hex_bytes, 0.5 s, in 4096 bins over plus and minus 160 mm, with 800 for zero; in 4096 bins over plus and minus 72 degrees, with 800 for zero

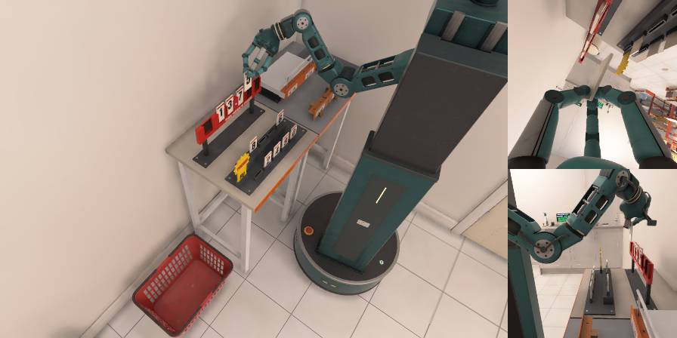R 10 774 971, -50 60 -62, 79 2 -62, 1, tips 0 -12 152, 6 4 150, -6 3 152. Base. Camera 1086, 3 81 59, 100 -3 0

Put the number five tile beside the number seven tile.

B275FA6D58157FC802F948008008008008008008007F3800800800800
